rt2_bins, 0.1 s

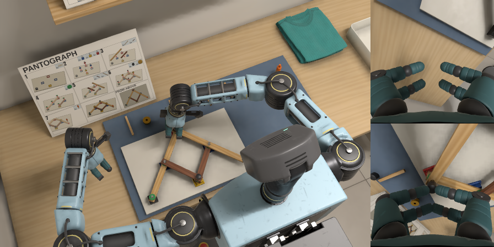R 473 121 899, 6 16 -99, -94 34 0, 8, tips 19 -12 108, 19 12 108, -19 5 107, -19 -6 107. L 415 413 958, 0 0 -100, -91 -41 -1, 24, tips 19 20 109, 19 -20 109, -19 -20 109, -19 20 109. Base. Camera -139 309 2242, 41 -16 -90, -39 -92 -1

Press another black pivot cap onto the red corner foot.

0 128 128 128 128 128 128 255 128 128 128 128 128 128 128 128 128 128 128 128 128 128 128 128 128 128 199 128 128 128 128 128 128 128 128 128 128 128 128 128 128 128
